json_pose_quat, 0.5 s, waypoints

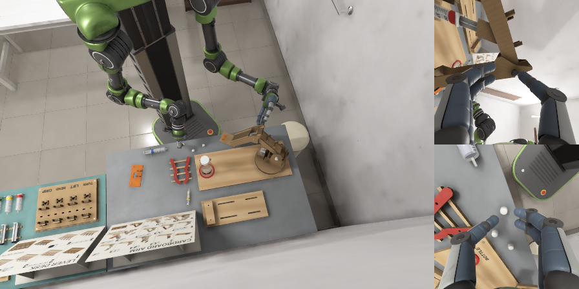R 322 -166 851, 0 0 -100, -71 71 0, 26, tips 0 -22 145, 12 21 146, -12 21 146. L 566 165 1047, 50 -86 -2, 23 11 97, 38, tips 0 29 146, 12 -27 147, -12 -27 147. Base. Camera 853 -328 2096, -29 22 -93, 63 78 -1
{"right": {"position": [0.322, -0.166, 0.851], "rotation": [0.001, 0.382, -0.924, -0.001], "gripper": 0.026, "thumb": [0.000, -0.022, 0.145], "index": [0.012, 0.021, 0.146], "middle": [-0.012, 0.021, 0.146]}, "left": {"position": [0.566, 0.165, 1.047], "rotation": [0.692, 0.662, 0.272, 0.096], "gripper": 0.038, "thumb": [0.000, 0.029, 0.146], "index": [0.012, -0.027, 0.147], "middle": [-0.012, -0.027, 0.147]}, "base": [0.000, 0.000, 0.000]}

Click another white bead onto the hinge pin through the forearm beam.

{"right": {"position": [0.328, -0.171, 0.815], "rotation": [0.001, 0.390, -0.921, -0.001]}, "left": {"position": [0.565, 0.165, 1.048], "middle": [-0.012, -0.027, 0.146]}, "base": [0.000, 0.001, 0.000]}
